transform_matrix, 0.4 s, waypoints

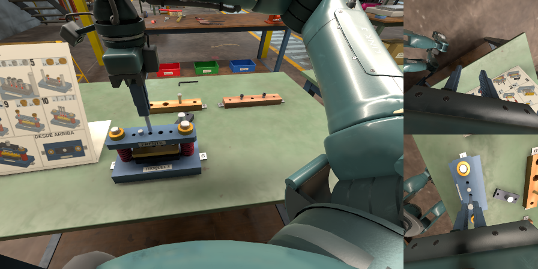R 414 -100 181, 0 0 -100, 91 -42 0, 12. L 389 360 238, 0 0 -100, 94 34 0, 40. Base. Head -32 43. Camera 100 -44 380, 62 -39 -68, -53 -85 0
right matrix: 0.416 0.909 0.000 0.414 0.909 -0.416 -0.004 -0.100 -0.004 0.001 -1.000 0.181; gripper: 0.012
left matrix: -0.344 0.939 -0.004 0.389 0.939 0.344 0.003 0.360 0.005 -0.003 -1.000 0.238; gripper: 0.040
base: 0.000 0.000 0.000
head: -0.558 0.751

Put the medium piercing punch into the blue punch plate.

right matrix: 0.416 0.909 0.000 0.414 0.909 -0.416 -0.004 -0.100 -0.004 0.001 -1.000 0.179; gripper: 0.006
